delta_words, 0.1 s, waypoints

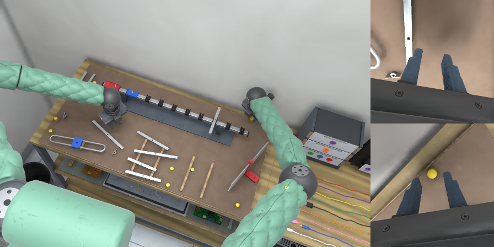R 420 1400 882, 15 98 14, 64 1 -77, 36. L -225 1378 801, 0 100 0, 77 0 64, 32. Camera 1455, 6 86 51, 100 -7 0

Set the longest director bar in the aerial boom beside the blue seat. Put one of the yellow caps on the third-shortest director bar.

R right 0 tipaway 0 L left 26 down 11 near 7 ccw 3
